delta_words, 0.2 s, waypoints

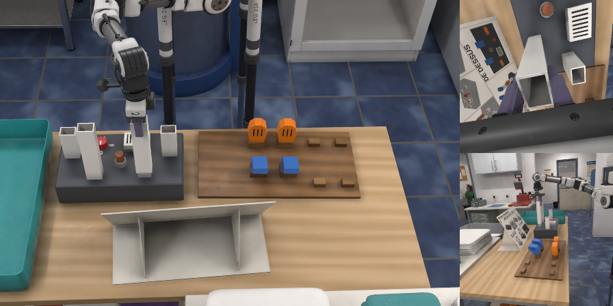R -202 1259 1166, 0 100 -1, -5 1 100, 31. Base. Camera 1541, 2 76 65, 100 -3 0

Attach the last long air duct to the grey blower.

R right 1 down 5 near 1 tipaway 0 close 31 B500500500
